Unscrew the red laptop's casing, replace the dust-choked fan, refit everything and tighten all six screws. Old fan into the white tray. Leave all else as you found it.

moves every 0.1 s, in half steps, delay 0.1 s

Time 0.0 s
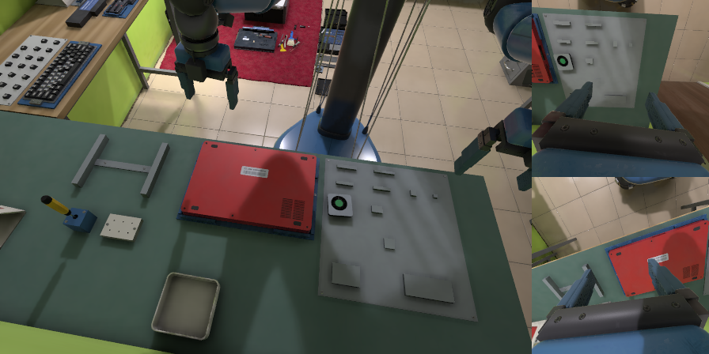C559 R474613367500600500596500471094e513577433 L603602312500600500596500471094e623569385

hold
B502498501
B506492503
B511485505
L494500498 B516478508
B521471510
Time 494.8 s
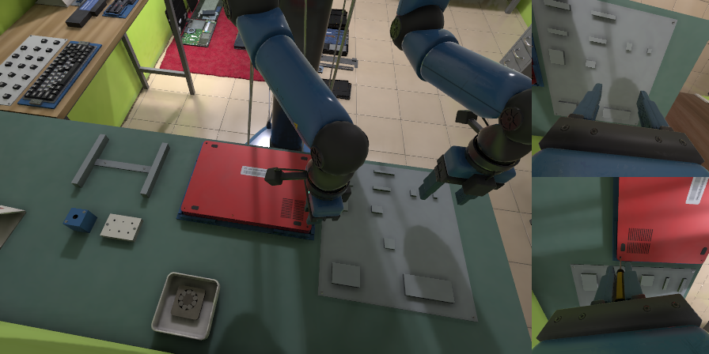C559 R530635306500600500503500600018e497564378 L595626314500600500599499485063e583583391

R500504500500612500500
R500504500501610498500
R499504502501610498500
R501504503500612500500
R502504501500612500500
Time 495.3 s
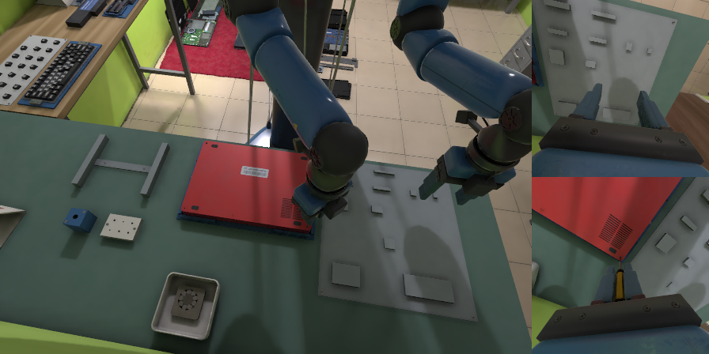C559 R529635306500600500592500539018e497564378 L595626313500600500599499485063e583583391

R502504501500612500500
R500504500501612498500
R499504502499612497500
R499504502500610500500
R502504501500610500500
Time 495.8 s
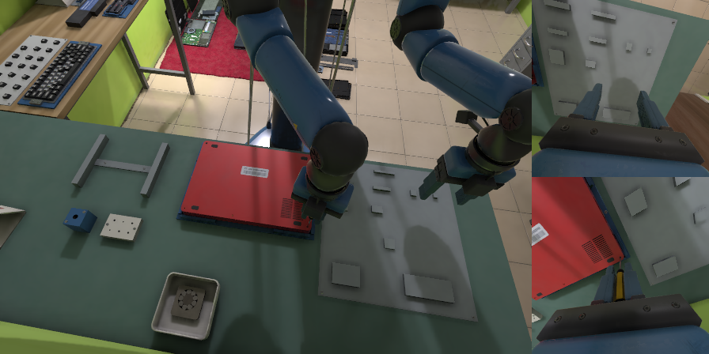C559 R529635306500600500585500448018e497565378 L595626313500600500599499485063e583583391

R500504500500612500500
R499504502500612500500
R499504502500612500500
R501504503500612500500
R502504501500612500500
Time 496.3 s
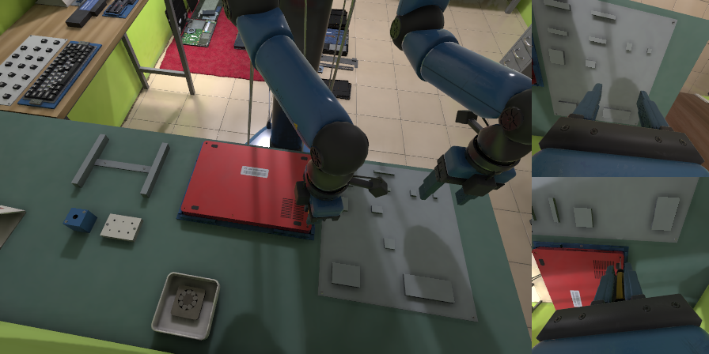C559 R530635306500600500498500400018e497564378 L595626313500600500599499485063e583583391

R502504501500612500500
R499504502499604497500
R499504502499564497500
R500504500500524500500
hold
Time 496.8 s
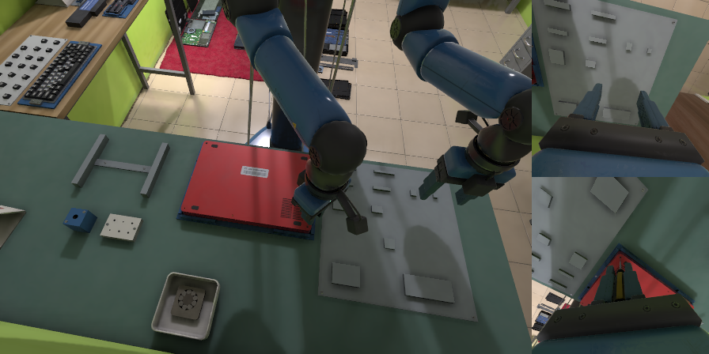C559 R529635306500600500420500440018e497565378 L595626313500600500599499485063e583583391

hold
hold
R500498500
R500494500500494500500
R500494500500454500500
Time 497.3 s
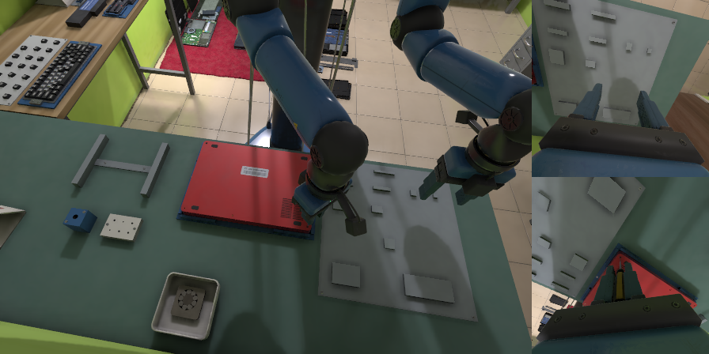C559 R530634306500600500421500439018e497565378 L595626313500600500599500485063e583583391

R499498502500412500500
R499500502500396500500
R500500500500392500500
R500498500500390500500
R500498500500392500500
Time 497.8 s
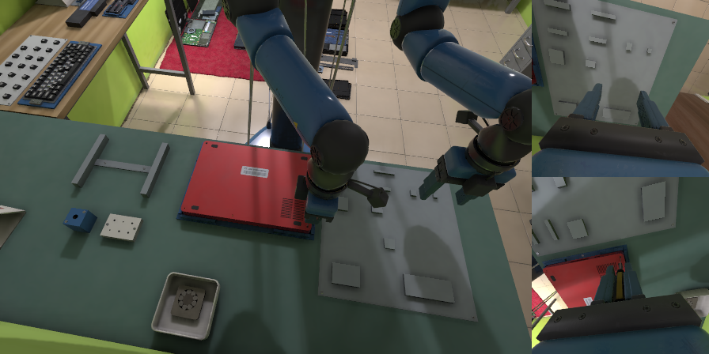C559 R530634306500600500504500400018e497565378 L595626313500600500599499485063e583583391

R500500500500392500500
R500500500500390500500
R500500500500390500500
R500498500500392500500
R500498500502392501500
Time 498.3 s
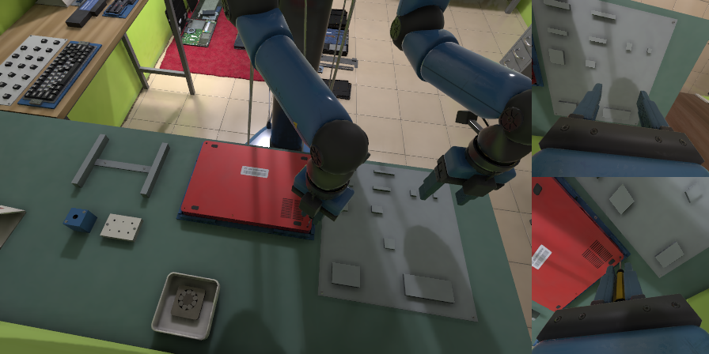C559 R530634306500600499588500453018e497565378 L595626313500600500599499485063e583583391

R500500500502390501500
R502500501500390500500
R502500501500392500500
R499498502500390500500
R499498502500390500500
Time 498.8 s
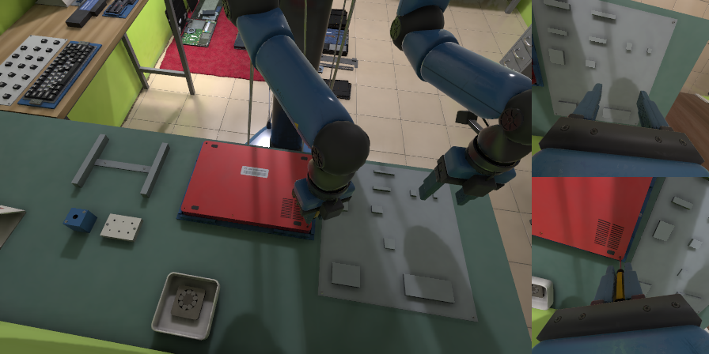C559 R530634306500600500585500553018e497564378 L595626313500600500599500485063e583583391

R500500500500392500500
R500500500500392500500
R500498500500390500500
R499500502500390500500
R499500502500392500500
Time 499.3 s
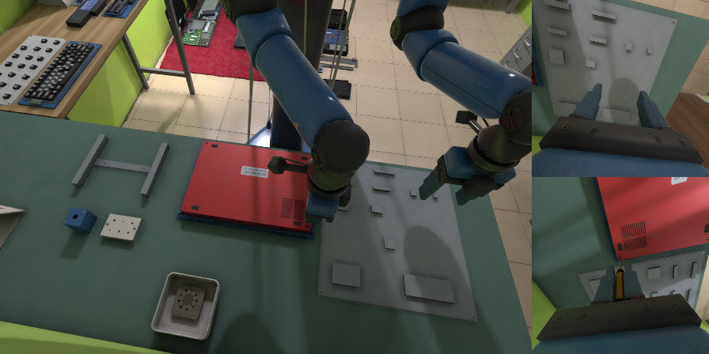C559 R530634306500600500497500600018e497565378 L595626313500600500599500485063e583583391

R500500500500392500500
R500498500500390500500
R500498500500390500500
R499500502500392500500
R499500502500392500500
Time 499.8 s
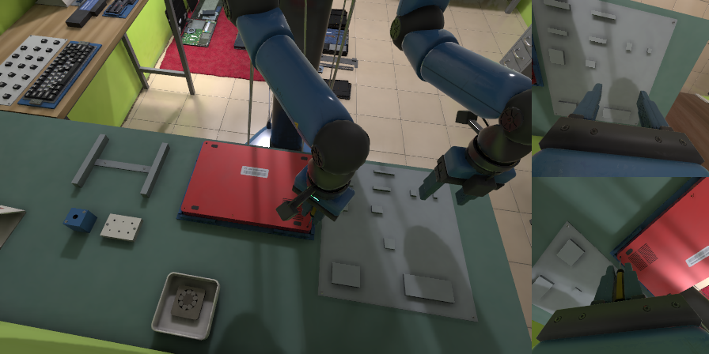C559 R530634306500600500412500548018e497565378 L595626313500600500599500485063e583583391

R500500500500390500500
R500502500501398498500
R500504500501438498500
R500506500500486500500
R500504500500542500500
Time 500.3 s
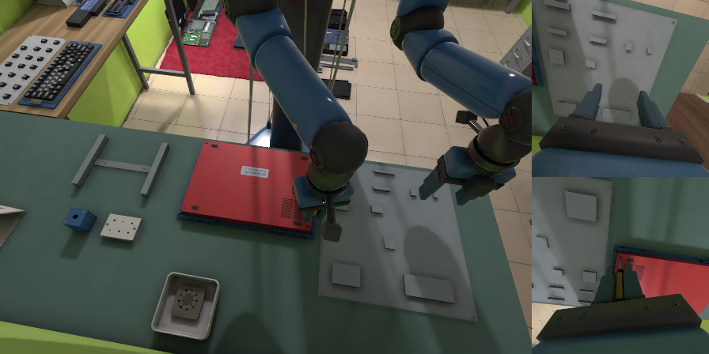C559 R530635306500600500402500482018e497564378 L595626313500600500599499485063e583582391

R500504500498588499500
R500504500500608500500
R500504500500612500500
R500504500500612500500
R500504500500610500500
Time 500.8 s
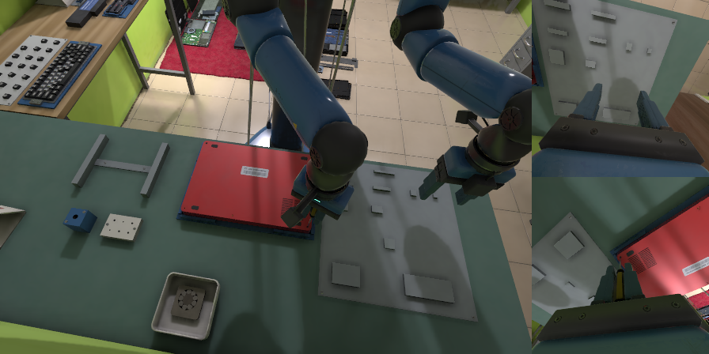C559 R530635306500600500428500569018e497565378 L595626313500600500599499485063e583583391

R500504500500610500500
R500504500500612500500
R500504500500612500500
R500504500500612500500
R500504500500612500500
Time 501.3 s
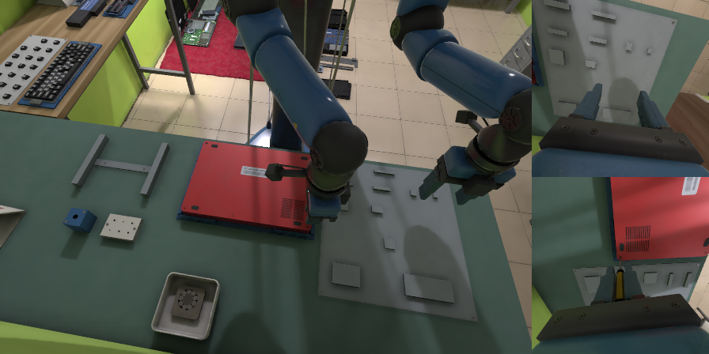C559 R530635306500600500524500597018e497565378 L595626313500600500599499485063e583583391

R500504500500612500500
R500504500500610500500
R499504502501610498500
R499504502501612498500
R502504501500612500500
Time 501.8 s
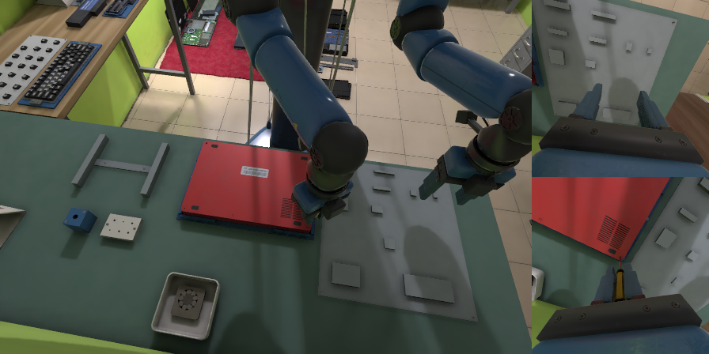C559 R529635306500600500592500539018e497564378 L595626313500600500599499485063e583583391

R502504501500612500500
R502504501501612498500
R499504502501612498500
R499504502500612500500
R499504502500612500500
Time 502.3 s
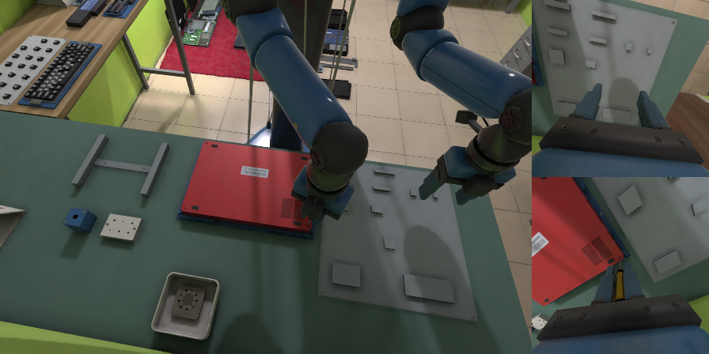C559 R530635306500600500580500440018e497564378 L595626313500600500599499485063e583583391

R499504502500612500500
R501504503500612500500
R501504503500610500500
R501504503501610498500
R499504502501612498500
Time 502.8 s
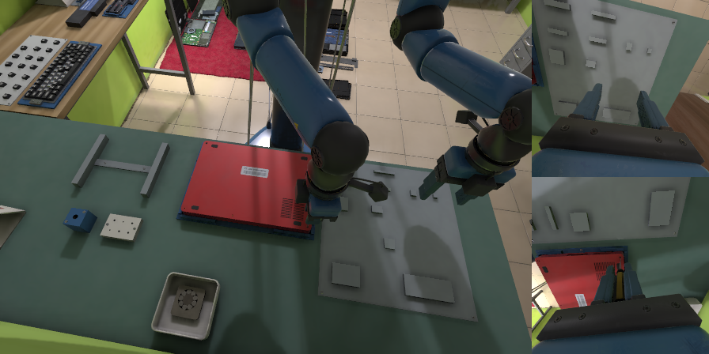C559 R530635306500600500488500401018e497564378 L595626313500600500599499485063e583583391

R500504500500612500500
R502504501500604500500
R501504503500566500500
hold
hold
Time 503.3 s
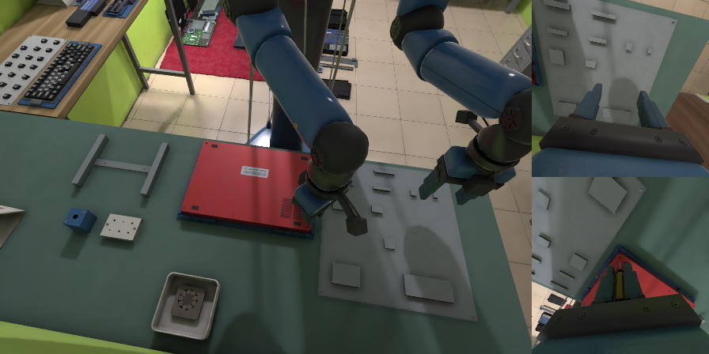C559 R530635306500600500420500440018e497565378 L595626313500600500599499485063e583583391

hold
R500498500
R502494501501494498500
R500494500500456500500
R499498502500414500500
R499500502500394500500
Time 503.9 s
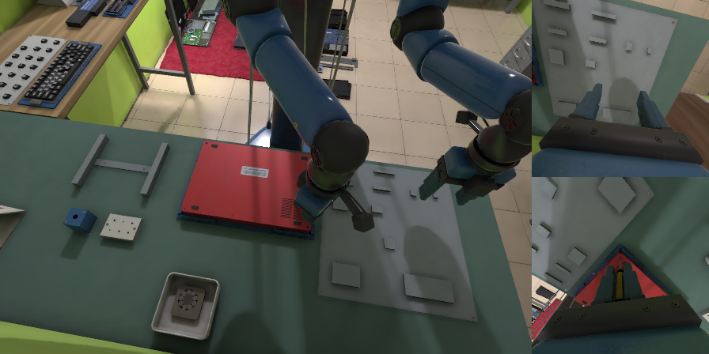C559 R530634306500600500445500417018e497565378 L595626313500600500599500485063e583583391

R500500500500390500500
R500500500500392500500
R500498500500392500500
R500498500500392500500
R500500500500390500500
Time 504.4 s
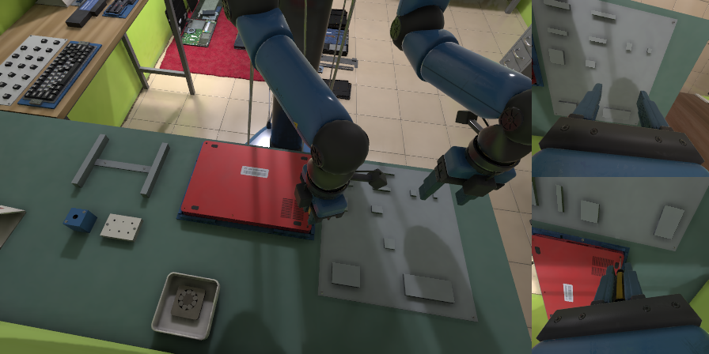C559 R530634306500600500534500406018e497565378 L595626313500600500599499485063e583583391

R500500500500390500500
R500498500500392500500
R500498500500392500500
R500500500500390500500
R500500500500390500500
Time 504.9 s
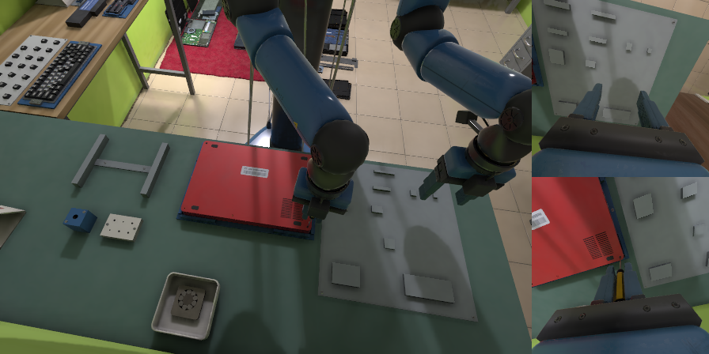C559 R530634306500600500600500493018e497565378 L595626313500600500599499485063e583583391

R500500500500392500500
R500500500500392500500
R499498502500390500500
R499498502500390500500
R502500501500390500500
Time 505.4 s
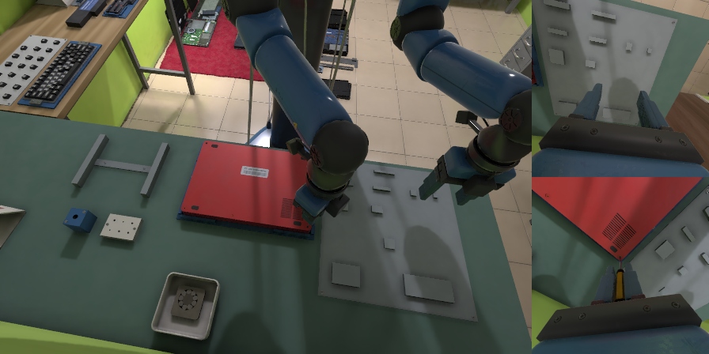C559 R530634306500600500565500576018e497565378 L595626313500600500599500485063e583583391

R502500501500390500500
R500498500500390500500
R500498500500392500500
R499500502500392500500
R499500502498390499500
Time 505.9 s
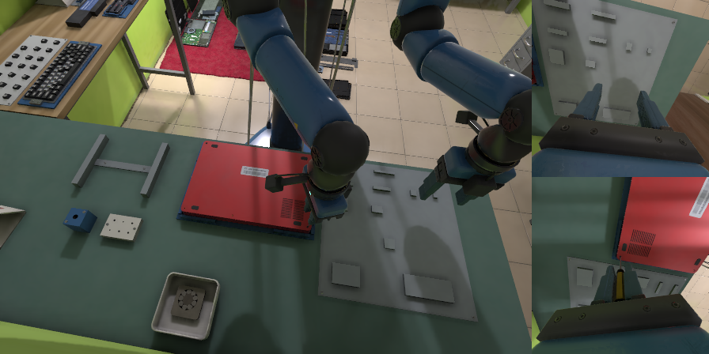C559 R530634306500600500457500590018e497564378 L595626313500600500599500485063e583583391

R500500500498390499500
R500500500500392500500
R500500500500392500500
R500500500500390500500
R499500502500398500500
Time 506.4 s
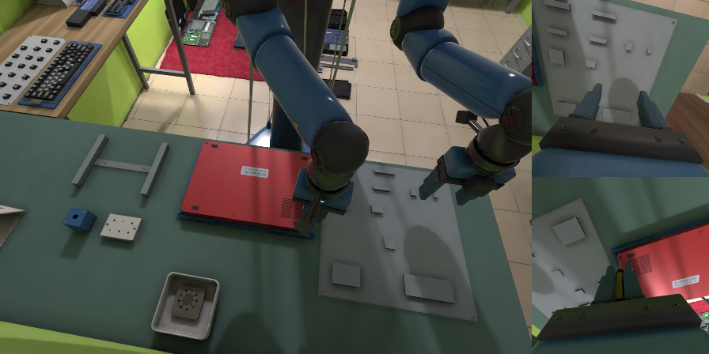C559 R530634306500600500402500519018e497565378 L595626313500600500599499485063e583583391

R499502502500438500500
R500506500500486500500
R500504500500542500500
R500504500498588499500
R500504500498608499500
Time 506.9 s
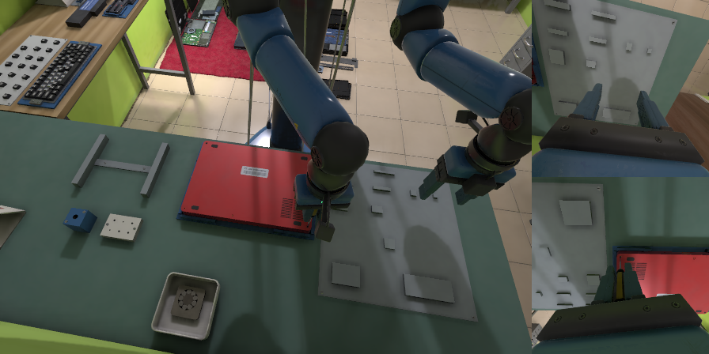C559 R530635306500600500400500504018e497564378 L595626314500600499599499485063e583582391

R500504500500610500500
R500504500500610500500
R500504500500612500500
R500504500500612500500
R500504500500610500500
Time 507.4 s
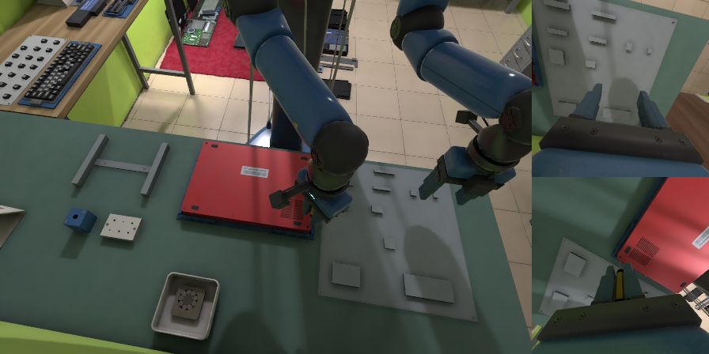C559 R530635306500600499453500588018e497565378 L595626313500600500599499485063e583583391

R500504500500610500500
R500504500501612498500
R499504502501612498500
R499504502500612500500
R499504502502612501500
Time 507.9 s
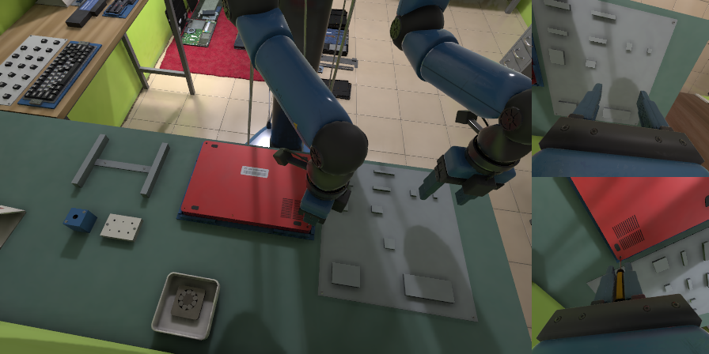C559 R530635306500600499561501579018e497565378 L595626313500600500599499485063e583583391

R499504502503610499500
R499504502501610498500
R501504503501612498500
R501504503500612500500
R501504503500610500500
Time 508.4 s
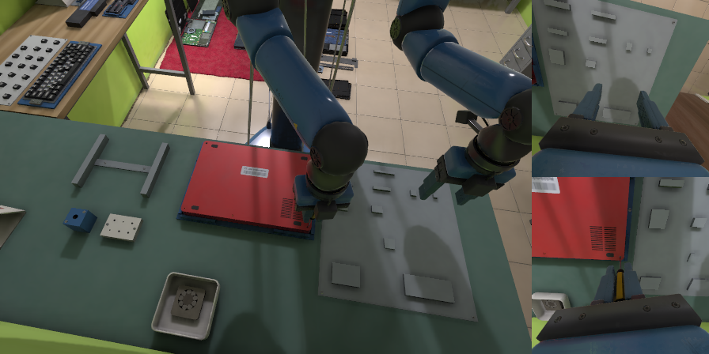C559 R530635306500600499599500487018e497564378 L595626313500600500599499485063e583583391

R499504502501612498500
R499504502501612498500
R499504502501610498500
R501504503501612498500
R502504501501612498500
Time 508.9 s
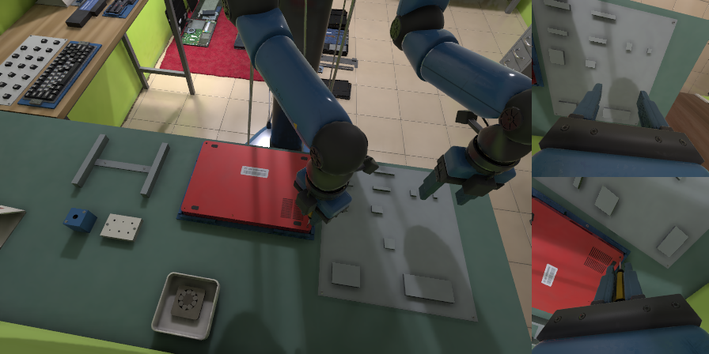C559 R529635306500600499539499408018e497565378 L595626313500600500599499485063e583583391

R502504501500610500500
R502504501500612500500
R502504501501612498500
R502504501501610498500
R499504502500604500500
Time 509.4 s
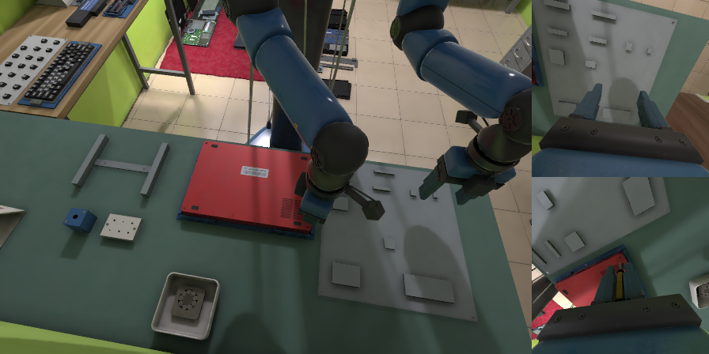C559 R530635306500600500449500414018e497564378 L595626313500600500599499485063e583583391

R499504502500566500500
hold
hold
hold
R501498503
R501494503500494500500
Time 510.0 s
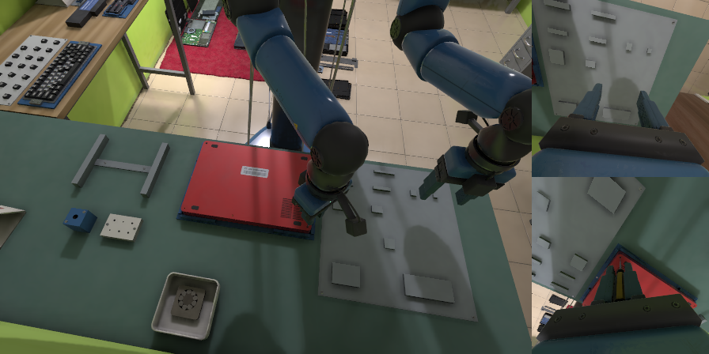C559 R530635306500600500420500440018e497565378 L595626313500600500599499485063e583583391

R500494500500456500500
R500498500500414500500
R500500500500394500500
R500500500500390500500
R500498500501390498500
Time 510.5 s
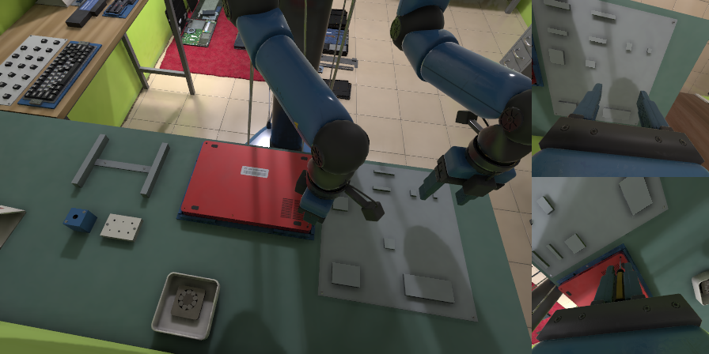C559 R530634306500600500473500404018e497565378 L595626313500600500599499485063e583583391

R500498500501392498500
R498500499500392500500
R500500500500390500500
R500498500500390500500
R500498500500392500500
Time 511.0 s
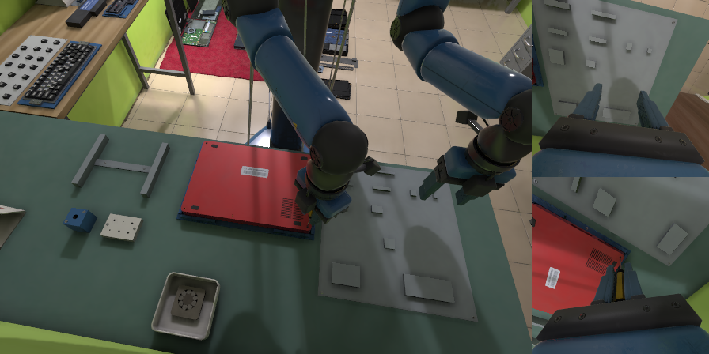C559 R530634306500600500562500421018e497565378 L595626313500600500599499485063e583583391

R500500500500392500500
R500500500500390500500
R500500500500390500500
R500498500500392500500
R502498501500392500500
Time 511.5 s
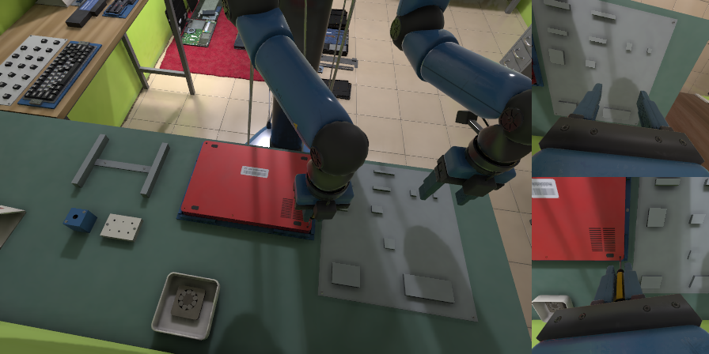C559 R530634306500600500597500524018e497564378 L595626313500600500599499485063e583583391

R501500503500390500500
R499500502500390500500
R500498500498392499500
R500498500498392499500
R499500502500390500500
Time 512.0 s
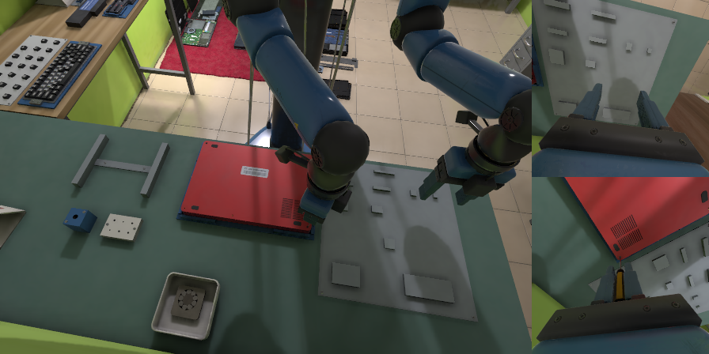C559 R530634306500600500529500596018e497565378 L595626313500600500599500485063e583583391

R499500502500390500500
R500500500500392500500
R500500500500392500500
R500498500500392500500
R500500500500390500500
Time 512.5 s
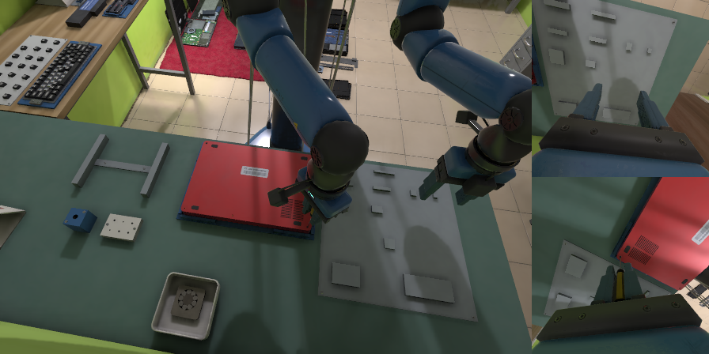C559 R530634306500600500432500573018e497565378 L595626313500600500599500485063e583583391

R500500500500390500500
R499500502500390500500
R499500502498398499500
R500504500498438499500
R500506500500486500500
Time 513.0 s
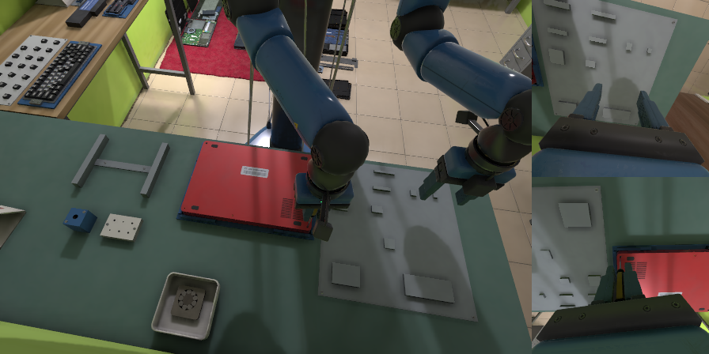C559 R530634306500600500401500490018e497565378 L595626313500600500599500485063e583583391

R500504500500542500500
R500504500500588500500
R500504500500608500500
R500504500500610500500
R500504500500610500500
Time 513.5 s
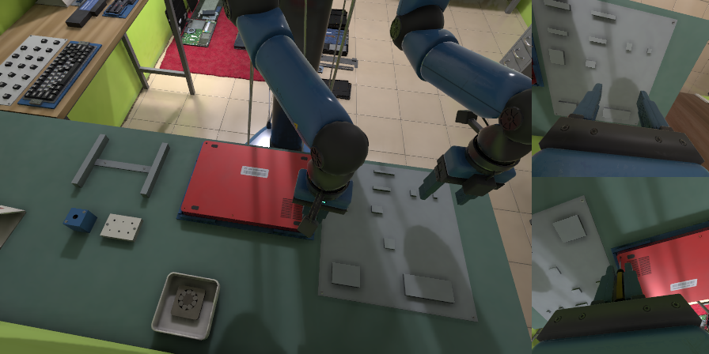C559 R530635306500600500406500534018e497564378 L595626313500600500599499485063e583583391

R500504500500612500500
R499504502500612500500
R499504502501612498500
R499504502501610498500
R502504501500612500500
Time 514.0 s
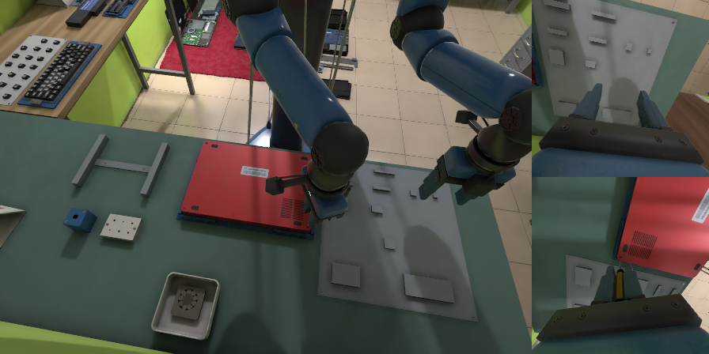C559 R530635306500600499482501598018e497565378 L595626313500600500599499485063e583583391

R502504501500612500500
R502504501501612498500
R499504502501610498500
R499504502501610498500
R499504502500612500500
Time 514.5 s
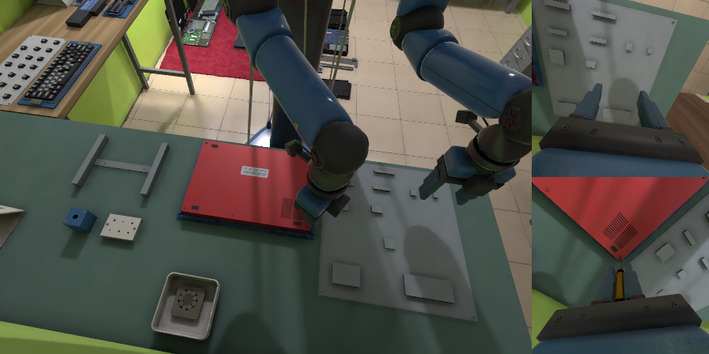C559 R530635306500600499576500565018e497564378 L595626313500600500599499485063e583583391

R499504502502612501500
R497504501502610501500
R497504501500610500500
R499504502500610500500
R499504502500610500500
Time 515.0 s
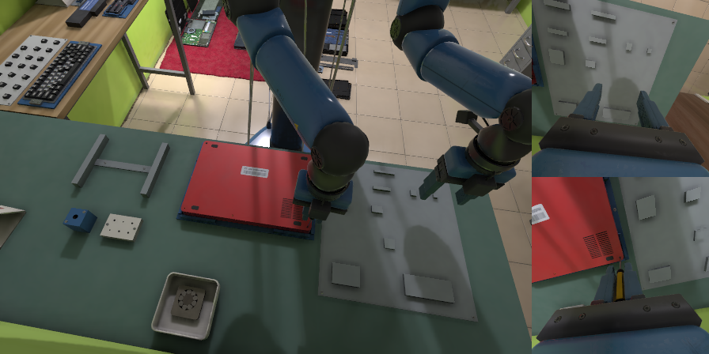C559 R530635306500600500590500457018e497564378 L595626313500600500599500485063e583583391

R499504502500610500500
R499504502500610500500
R500504500500610500500
R500504500501610498500
R499504502501610498500
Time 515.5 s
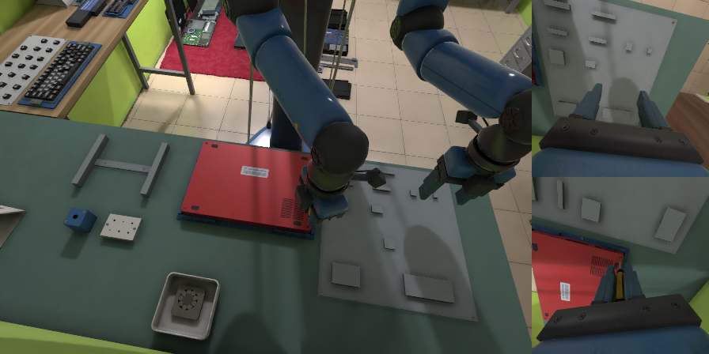C559 R530635306500600500519500402018e497564378 L595626313500600500599499485063e583583391

R499504502500610500500
R499504502500610500500
R500504500500602500500
R500504500500564500500
R500504500500524500500
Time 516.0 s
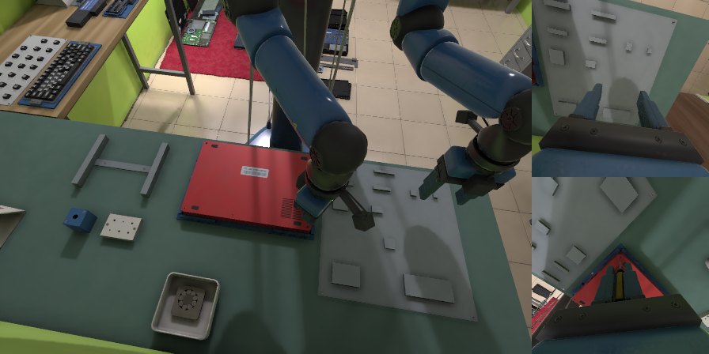C559 R530635306500600500426500433018e497565378 L595626314500600500599499485063e583583391

hold
hold
R500500500
R499494502500492500500
R500494500500452500500
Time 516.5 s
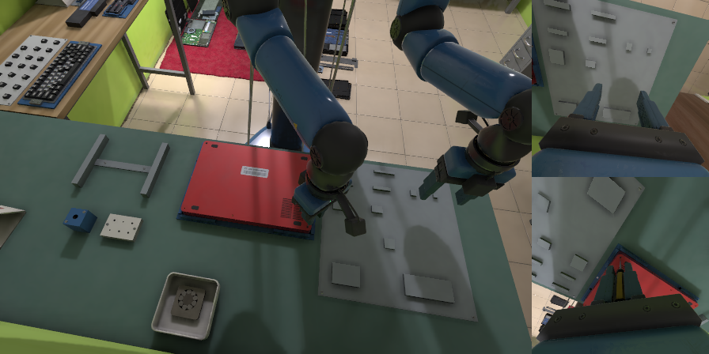C559 R530635306500600500421500439018e497565378 L595626313500600500599500485063e583583391

R500498500500412500500
R500498500500394500500
R500498500500390500500
R500498500500392500500
R500500500500392500500
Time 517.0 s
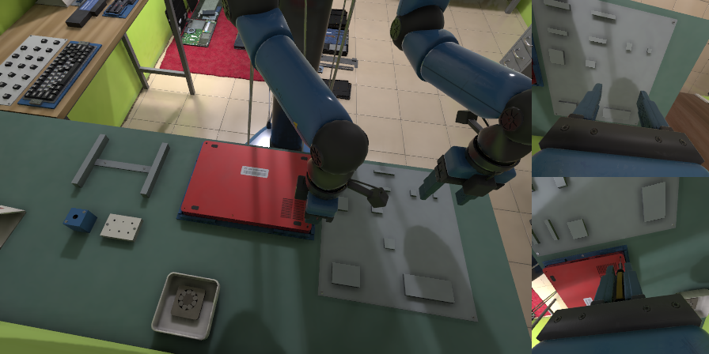C559 R530634306500600500504500400018e497565378 L595626313500600500599499485063e583583391

R500500500500390500500
R500500500500390500500
R500498500500392500500
R500498500500392500500
R500500500500390500500
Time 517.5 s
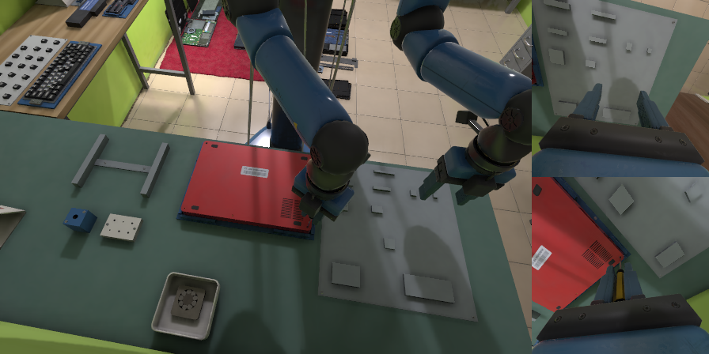C559 R530634306500600500588500453018e497565378 L595626313500600500599499485063e583583391

R500500500500390500500
R500500500500392500500
R500498500500392500500
R499498502500390500500
R500500500500390500500
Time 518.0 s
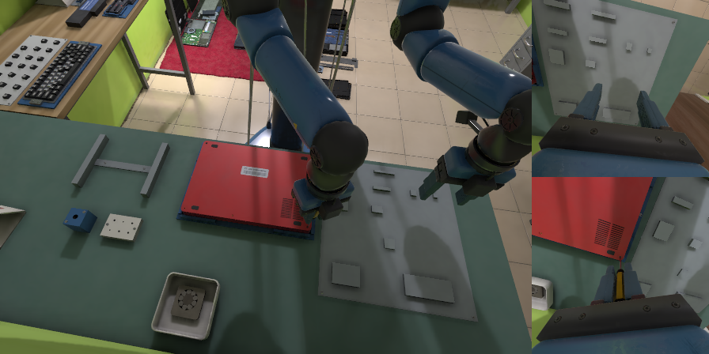C559 R530634306500600500590500543018e497565378 L595626313500600500599499485063e583583391

R500500500500392500500
R500500500500392500500
R501500503500390500500
R501502503498398499500
R500504500498438499500
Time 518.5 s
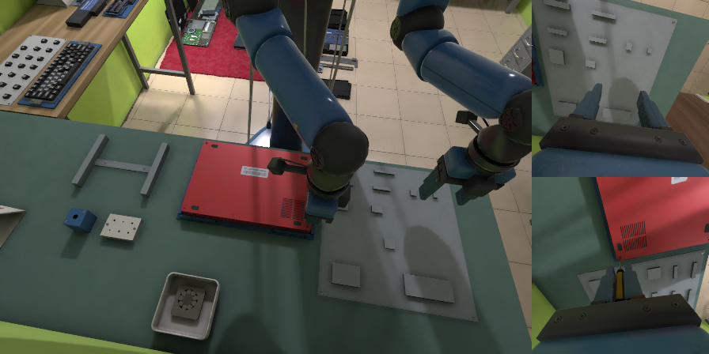C559 R530635306500600500500500600018e497565378 L595626313500600500599500485063e583583391

R500506500500486500500
R500504500500542500500
R500504500500588500500
R497504501500608500500
R497504501502610501500
